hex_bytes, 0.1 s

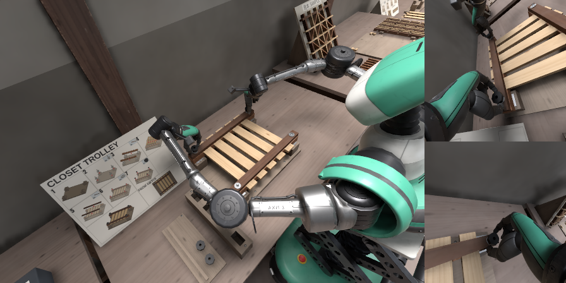R 111 626 781, -2 100 1, -3 -1 100, 21, tips 15 22 124, 15 72 125, 7 43 70, -9 40 62, -21 39 55. L -138 626 551, 0 100 -1, -57 0 -82, 17, tips 16 -24 124, 16 -70 125, 7 -43 64, -10 -40 58, -22 -40 53. Base. Camera 758, -7 73 68, 99 10 0

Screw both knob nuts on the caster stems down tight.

800800800800800800C718008008008008008008008008008008008007FF7FF812800800800800800800D13800800800800800800800800800800800800800800800800800800
